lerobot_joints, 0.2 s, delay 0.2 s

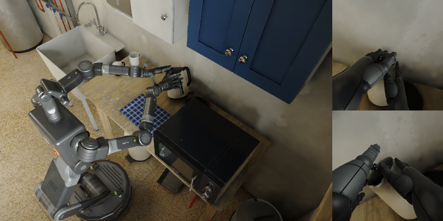R joints 62 15 -41 71 14 -49 96, 748 -82 1037, 57 63 -53, 79 -61 12, 51, tips 68 88 87, 35 148 90, 5 158 96, -23 148 93, -49 124 82. L joints 97 6 -97 57 55 -31 116, 714 -113 1090, 29 -79 -54, -94 -34 -1, 48, tips 69 -87 86, 34 -145 95, 5 -157 97, -23 -147 95, -50 -124 82. Torso joints 292. Camera -132 -910 2261, 44 42 -80, 68 -73 0
{"right_j1.pos": 61.6, "right_j2.pos": 15.0, "right_j3.pos": -41.4, "right_j4.pos": 70.9, "right_j5.pos": 13.5, "right_j6.pos": -48.9, "right_j7.pos": 95.6, "right_grip.pos": 53, "right_thumb_x.pos": 68.4, "right_thumb_y.pos": 87.5, "right_thumb_z.pos": 86.8, "right_index_x.pos": 35.2, "right_index_y.pos": 147.9, "right_index_z.pos": 90.5, "right_middle_x.pos": 4.7, "right_middle_y.pos": 158.2, "right_middle_z.pos": 95.5, "right_ring_x.pos": -23.3, "right_ring_y.pos": 148.2, "right_ring_z.pos": 93.1, "right_little_x.pos": -49.4, "right_little_y.pos": 123.9, "right_little_z.pos": 81.9, "left_j1.pos": 96.9, "left_j2.pos": 5.8, "left_j3.pos": -96.7, "left_j4.pos": 57.1, "left_j5.pos": 55.2, "left_j6.pos": -31.2, "left_j7.pos": 116.2, "left_grip.pos": 50, "left_thumb_x.pos": 68.7, "left_thumb_y.pos": -87.4, "left_thumb_z.pos": 86.4, "left_index_x.pos": 34.2, "left_index_y.pos": -144.9, "left_index_z.pos": 94.9, "left_middle_x.pos": 5.4, "left_middle_y.pos": -156.8, "left_middle_z.pos": 97.2, "left_ring_x.pos": -22.9, "left_ring_y.pos": -147.0, "left_ring_z.pos": 94.7, "left_little_x.pos": -49.6, "left_little_y.pos": -123.7, "left_little_z.pos": 81.9, "t1.pos": 292.0}

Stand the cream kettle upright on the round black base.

{"right_j1.pos": 61.8, "right_j2.pos": 14.8, "right_j3.pos": -41.5, "right_j4.pos": 70.1, "right_j5.pos": 15.4, "right_j6.pos": -48.5, "right_j7.pos": 94.7, "right_grip.pos": 49, "right_thumb_x.pos": 69.2, "right_thumb_y.pos": 87.2, "right_thumb_z.pos": 86.9, "right_index_x.pos": 33.2, "right_index_y.pos": 142.9, "right_index_z.pos": 97.4, "right_middle_x.pos": 5.3, "right_middle_y.pos": 157.4, "right_middle_z.pos": 97.0, "right_ring_x.pos": -23.5, "right_ring_y.pos": 148.0, "right_ring_z.pos": 92.6, "right_little_x.pos": -49.4, "right_little_y.pos": 124.1, "right_little_z.pos": 81.4, "left_j1.pos": 96.9, "left_j2.pos": 6.0, "left_j3.pos": -96.7, "left_j4.pos": 57.1, "left_j5.pos": 55.4, "left_j6.pos": -31.1, "left_j7.pos": 116.0, "left_grip.pos": 51, "left_thumb_x.pos": 68.7, "left_thumb_y.pos": -87.4, "left_thumb_z.pos": 86.4, "left_index_x.pos": 34.1, "left_index_y.pos": -146.1, "left_index_z.pos": 92.7, "left_middle_x.pos": 5.0, "left_middle_y.pos": -157.1, "left_middle_z.pos": 97.3, "left_ring_x.pos": -23.1, "left_ring_y.pos": -148.6, "left_ring_z.pos": 93.0, "left_little_x.pos": -49.6, "left_little_y.pos": -124.1, "left_little_z.pos": 81.4, "t1.pos": 291.9}
